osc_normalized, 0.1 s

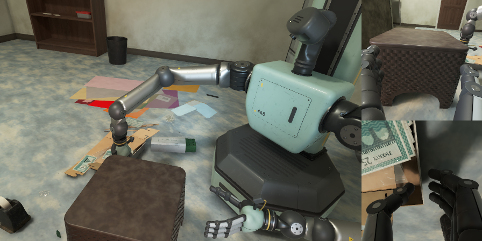R 560 -436 56, -1 0 -100, -54 84 0, 23, tips 0 -21 145, 23 19 146, 0 19 146, -23 19 146. L 475 83 267, 69 -72 -1, -72 -69 0, 126, tips 0 76 145, 23 -74 147, 0 -74 147, -23 -74 147. Camera 857 370 841, -53 -68 -51, -81 57 8

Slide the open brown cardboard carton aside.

[0.000, 0.000, 0.000, 0.000, 0.000, 0.000, 0.75, 0.000, 0.011, 0.000, 0.000, -0.012, 0.000, 0.000, -0.012, 0.000, 0.000, -0.012, 0.000, 0.000, 0.000, 0.000, 0.000, 0.000, 0.000, -1.00, 0.000, 0.000, 0.000, 0.000, 0.000, 0.000, 0.000, 0.000, 0.000, 0.000, 0.000, 0.000]
